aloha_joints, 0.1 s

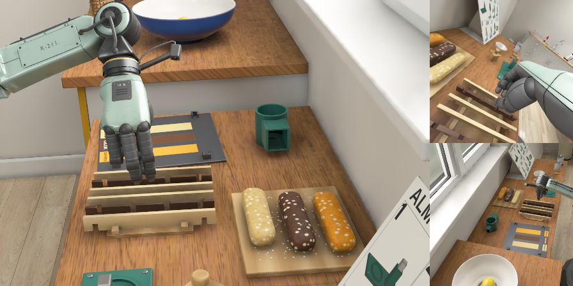R joints 10 6 103 -42 -103 82, 495 -213 904, 6 -8 -100, -21 -97 7, 10, tips 19 41 149, 31 71 150, 8 71 150, -14 48 80. Torso joints 735. Camera 384 -1215 1433, 21 88 -44, 97 -25 -4
[0.172, 0.104, 1.795, -0.735, -1.789, 1.430, 0.09, 0.019, 0.041, 0.149, 0.031, 0.071, 0.150, 0.008, 0.071, 0.150, -0.014, 0.048, 0.080, 0.735]

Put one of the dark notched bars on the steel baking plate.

[0.173, 0.098, 1.770, -0.723, -1.762, 1.452, 0.09, 0.019, 0.041, 0.149, 0.031, 0.071, 0.150, 0.008, 0.071, 0.150, -0.014, 0.048, 0.080, 0.735]
